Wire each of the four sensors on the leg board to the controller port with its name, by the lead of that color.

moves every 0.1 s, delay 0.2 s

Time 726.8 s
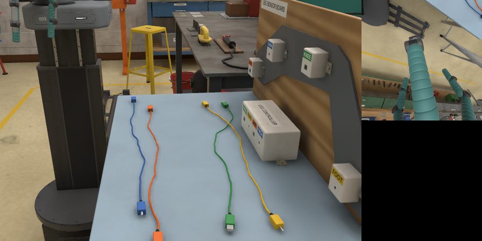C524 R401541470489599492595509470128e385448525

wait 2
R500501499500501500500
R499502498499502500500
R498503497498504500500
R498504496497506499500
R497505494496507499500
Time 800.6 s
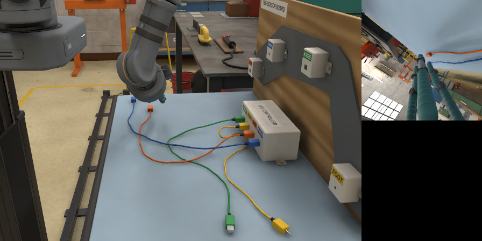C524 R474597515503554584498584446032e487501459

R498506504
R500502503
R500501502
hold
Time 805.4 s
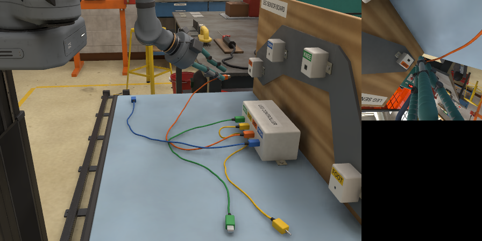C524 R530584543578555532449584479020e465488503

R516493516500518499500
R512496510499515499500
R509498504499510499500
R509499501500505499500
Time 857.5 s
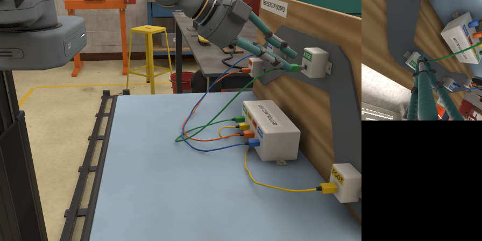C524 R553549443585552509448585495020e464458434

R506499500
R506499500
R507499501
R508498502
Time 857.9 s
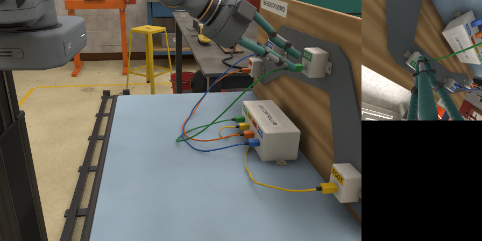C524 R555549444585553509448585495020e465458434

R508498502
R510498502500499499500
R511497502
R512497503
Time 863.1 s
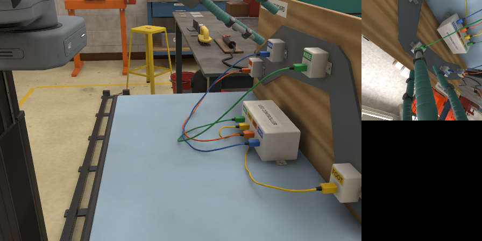C524 R536530442583556509445583495071e440442432

hold
hold
hold
hold
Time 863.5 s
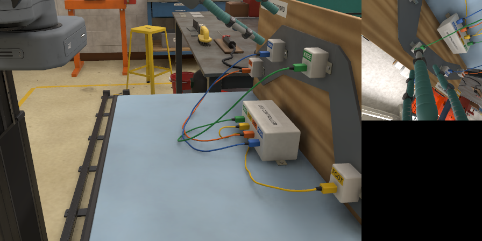C524 R536530442583556509445583495071e440442432

hold
hold
hold
hold
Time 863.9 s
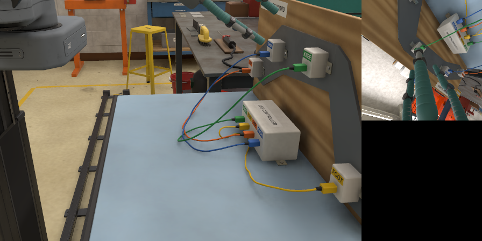C524 R536530442583556509445583495071e440442432

done
